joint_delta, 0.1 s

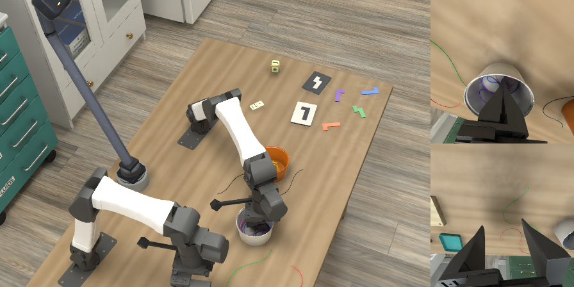R joints 11 17 82 77 90 -11, 376 -244 930, 5 1 -100, -38 93 -1, 75. L joints 33 45 62 70 90 59, 416 23 837, 5 -3 -100, -44 89 -5, 0. Camera 928 -766 2318, -39 52 -76, 84 54 -7

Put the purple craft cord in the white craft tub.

L501518498495501514501
